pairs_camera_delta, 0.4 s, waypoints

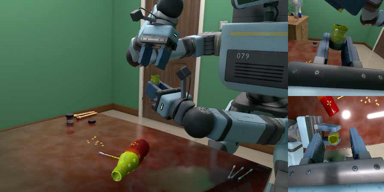R 23 -94 698, -30 95 -7, -76 -19 62, 51. L 30 -23 713, -60 -51 62, 76 -13 64, 26. Camera 326, 3 -97 -22

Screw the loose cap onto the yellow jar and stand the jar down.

R: position x=-37 y=-8 z=+40 rotation rx=+6.5 ry=-13.4 rz=-2.0 grip=+3 | L: position x=+0 y=+0 z=+0 rotation rx=-0.1 ry=+0.0 rz=+0.0 grip=-5
